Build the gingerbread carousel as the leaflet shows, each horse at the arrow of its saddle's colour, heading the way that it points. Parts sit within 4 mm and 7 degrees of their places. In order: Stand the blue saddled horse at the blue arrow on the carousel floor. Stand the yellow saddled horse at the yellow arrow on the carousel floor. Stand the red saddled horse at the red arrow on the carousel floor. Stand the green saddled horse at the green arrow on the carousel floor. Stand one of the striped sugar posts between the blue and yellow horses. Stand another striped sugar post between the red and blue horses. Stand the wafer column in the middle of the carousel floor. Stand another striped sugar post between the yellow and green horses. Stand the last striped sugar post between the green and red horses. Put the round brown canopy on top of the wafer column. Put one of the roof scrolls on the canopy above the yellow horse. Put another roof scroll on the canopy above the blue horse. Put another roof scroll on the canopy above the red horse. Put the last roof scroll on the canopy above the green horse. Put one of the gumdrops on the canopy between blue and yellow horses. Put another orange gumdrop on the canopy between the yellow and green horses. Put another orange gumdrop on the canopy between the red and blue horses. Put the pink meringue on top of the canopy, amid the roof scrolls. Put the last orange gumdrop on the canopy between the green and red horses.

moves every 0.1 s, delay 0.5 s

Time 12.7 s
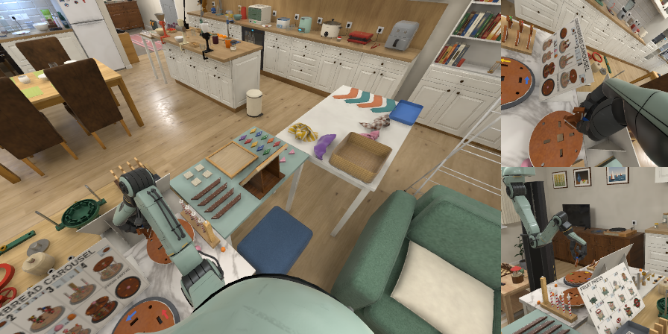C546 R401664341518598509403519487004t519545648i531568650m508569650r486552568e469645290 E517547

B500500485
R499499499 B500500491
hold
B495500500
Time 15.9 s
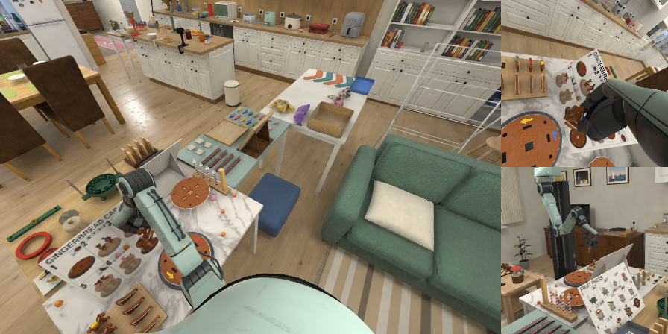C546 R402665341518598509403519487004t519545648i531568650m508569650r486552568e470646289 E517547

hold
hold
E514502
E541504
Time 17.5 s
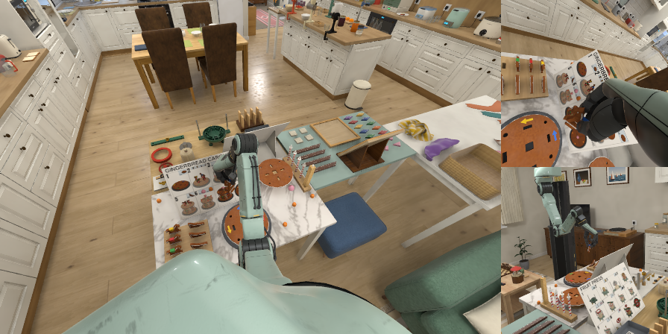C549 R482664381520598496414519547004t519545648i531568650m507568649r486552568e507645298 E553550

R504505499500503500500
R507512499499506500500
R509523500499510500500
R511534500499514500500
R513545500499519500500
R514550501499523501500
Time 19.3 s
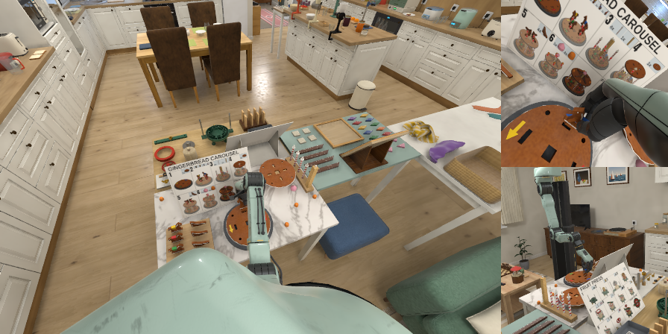C549 R495711381509597480461522589004t519545648i531568650m507568649r486552568e510653282 E554550

hold
hold
hold
R501499498
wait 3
R500505498500502497500
R500509498500504494500
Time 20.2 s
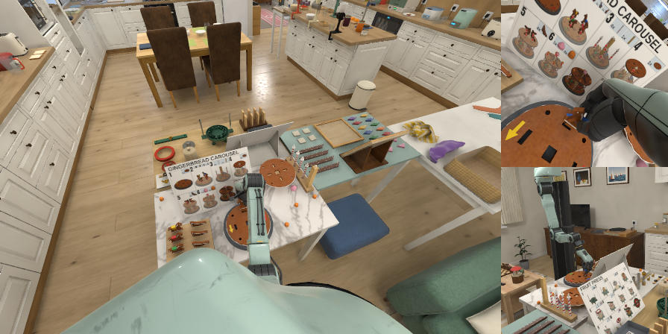C549 R495711381510598480461522590004t519545648i531568650m507568649r486552568e510654281 E554550

R500508498
R500504499
R501503499
R501503499
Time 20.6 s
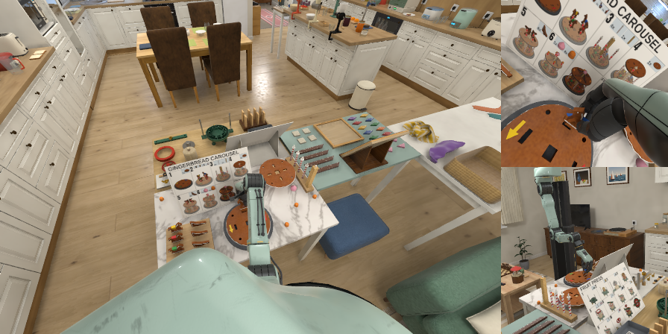C549 R495711381511597480463523590004t519545648i531568650m507568649r486552568e510654281 E554550

R502502501
R502501503t502520493i497486494m500488494
R503500501504500501500
R503500497508501501500
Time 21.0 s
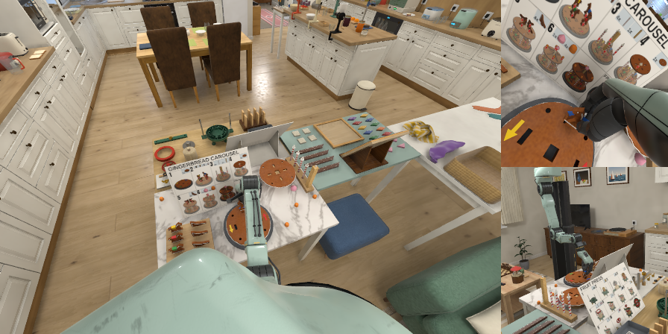C549 R495714381514597480466524591004t519545648i531568650m507568649r486552568e509654280 E554550

R503501492511501500500
R501502489514501499500
R499504489514502497500
R497505490512502496500
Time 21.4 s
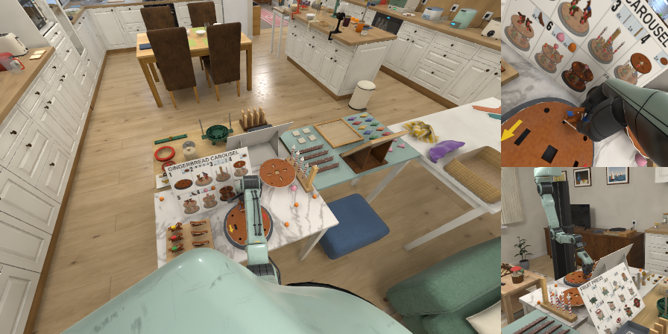C549 R496715382513597482466522591004t519544648i530567649m507568649r486552568e510654280 E554550

R496507492508501496500
R497509494504500497500
R498511495
R499513495500500499500
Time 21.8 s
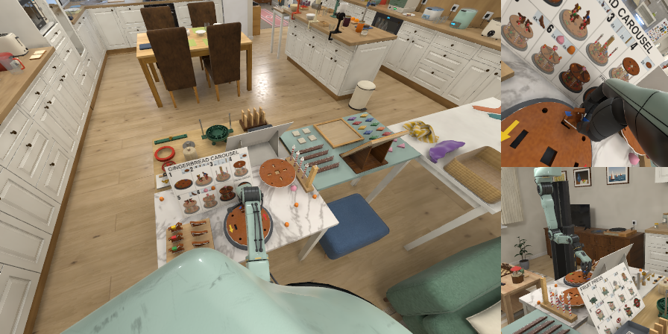C549 R496715380515599500468505595004t519544648i530567649m507568649r486552568e510658267 E554550

Rt505524492i498489496m500491496
hold
hold
R502503498
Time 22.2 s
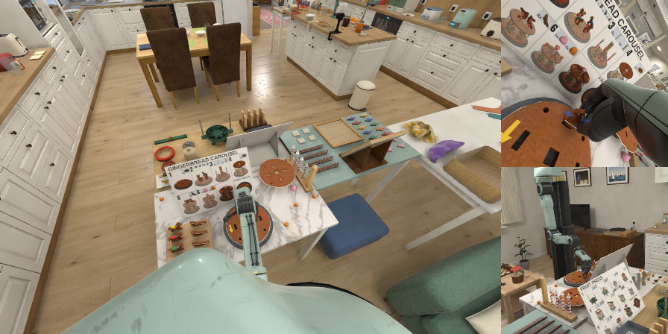C549 R495716379519598509469498595004t517543648i530566649m507566648r486552568e510659261 E554550

hold
hold
R501495499498500501500
R500488501496500502500
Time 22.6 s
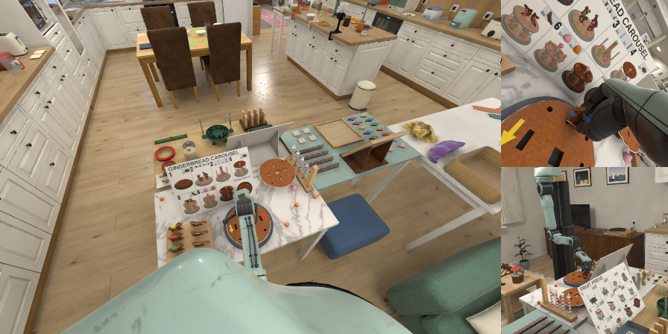C549 R495718378520598509469498595004t519543649i529566649m508566648r486552568e510659259 E554550

R500489505491499504500
R501494506485499506500
R501497507483499507500
R501497507483499507500
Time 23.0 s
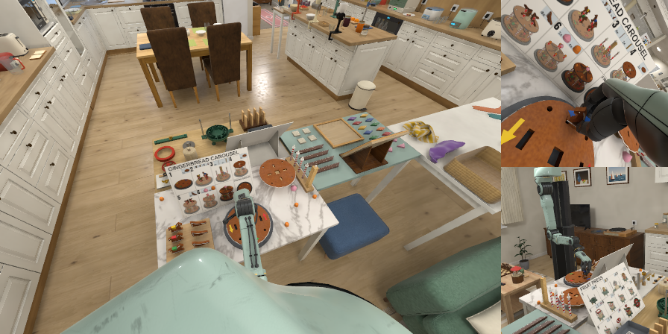C549 R495717377520598508469499595004t519543649i529566649m508567648r486552568e510659260 E554550

R501497505484499506500
R501497504487500505500
R500498501493500503500
hold
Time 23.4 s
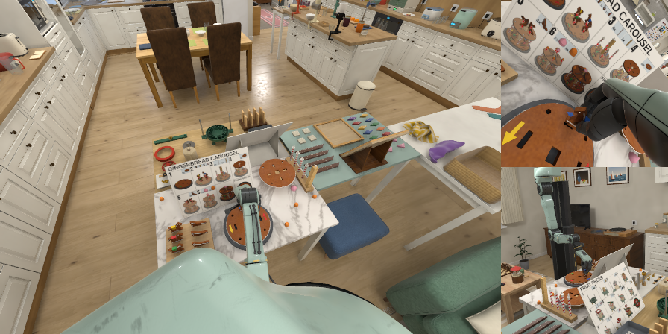C549 R494714379511599489467514593004t519543649i529566649m508567648r486552568e510656273 E554550

R501500498
hold
hold
hold
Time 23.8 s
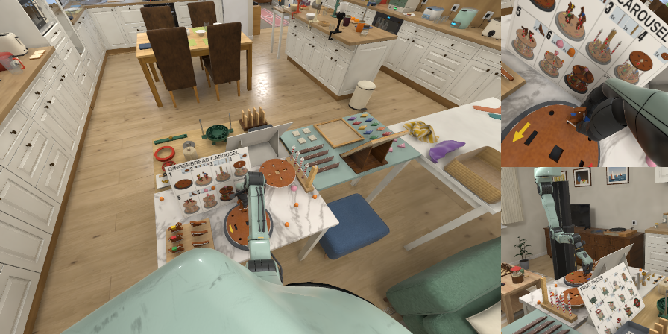C549 R494713380504596471464529589004t519543649i529566649m508567648r486552568e511652285 E554550

hold
R500505500
R500509500500500499500
R500507500
R500504500
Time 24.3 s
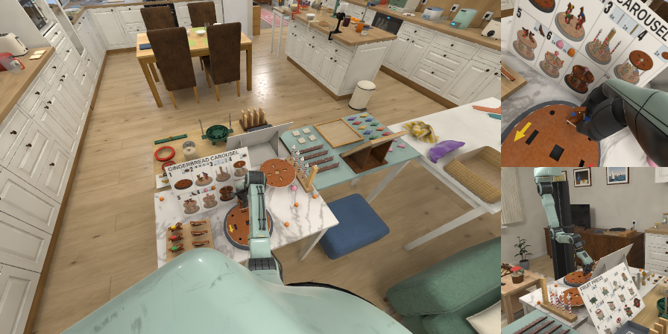C549 R494713380504596471464529589004t519543649i529566649m508567648r486552568e511652285 E554550

R501503500
R501502500
R501501502
R502501503501501500500t504524491i499489496
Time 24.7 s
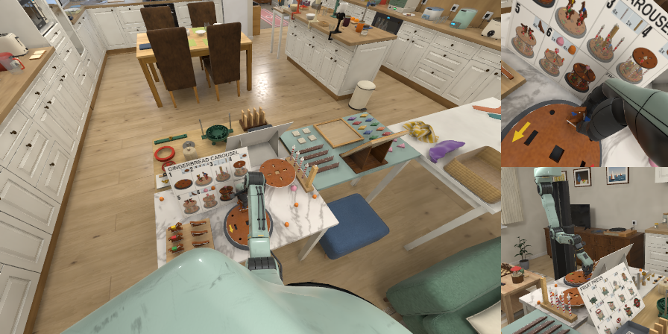C549 R494716381505595471465529589004t519543649i529566649m508567648r486552568e511652286 E554550

R503500501504501500500
R503500497508501501500
R502501493512501501500
R501501491514501499500
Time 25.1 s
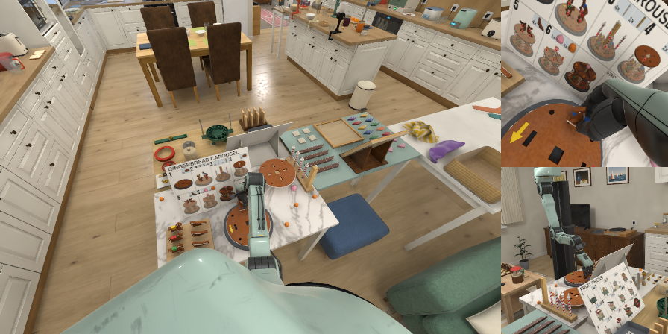C549 R494717381505595471465529589004t519543649i529566649m508567648r486552568e511652286 E554550

R499503490513501497500
R497505491511501496500
R497507492508501496500
R497509494505501497500
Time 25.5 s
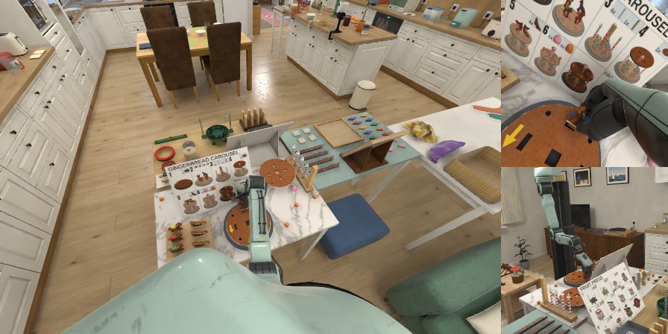C549 R495717381504598482466519592004t519543649i531566649m508567648r486552568e511654279 E554550

R498511495
R499513495499500499500i498490496m499492497
hold
R499508498
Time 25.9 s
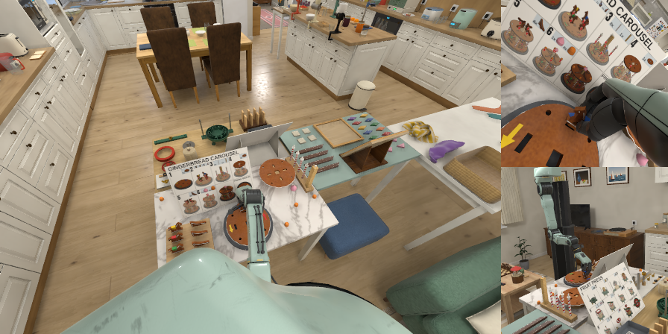C549 R494717380509600499468504595004t519543649i531566649m508567648r486552568e510658267 E554550

Rt502520492i498489495m499489495
R500501497t501516494i498490496
hold
hold
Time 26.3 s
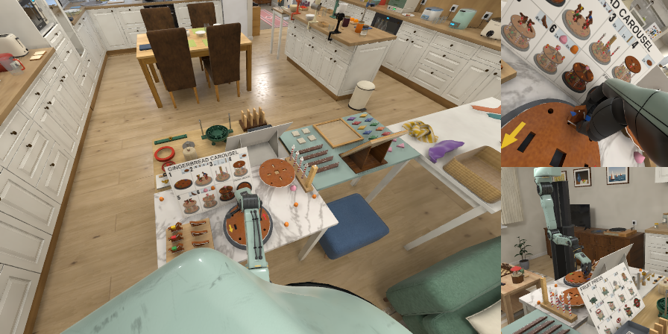C549 R494720378511599500469503595000t521547648i530565649m508567649r486552568e510658265 E554550

Rt500512495i499493497m500491496
Rt500504499i500498499m500497499
Rt500499500i500501500m499500500
Rm499501500
